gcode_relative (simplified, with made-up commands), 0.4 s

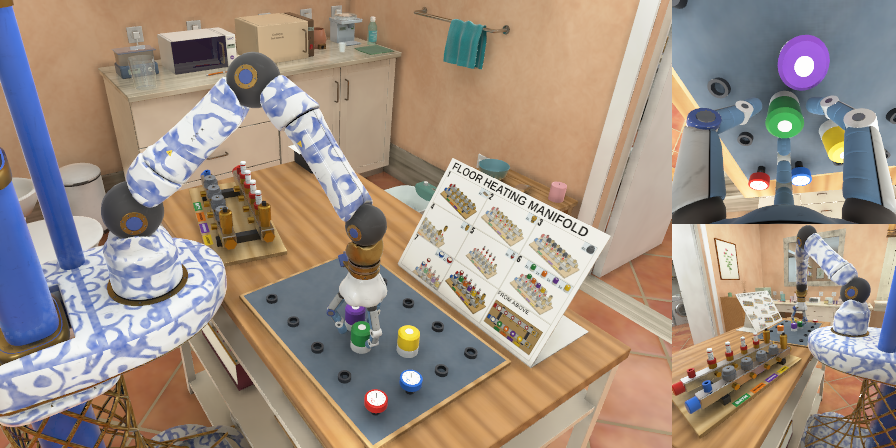R 393 -295 56, 1 1 -100, 78 -63 0, 58, tips 0 -37 146, 32 19 146, -32 19 147. Base. Camera -97 -944 801, 47 71 -52, 84 -54 1

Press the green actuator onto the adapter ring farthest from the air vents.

G91 G1 X0.0 Y0.0 Z0.0 A0.0 B0.0 C0.0 S43.8
M100 (thumb) 0.0 6.5 0.0
M100 (index) -5.2 -2.6 0.0
M100 (middle) 6.5 -3.8 0.0
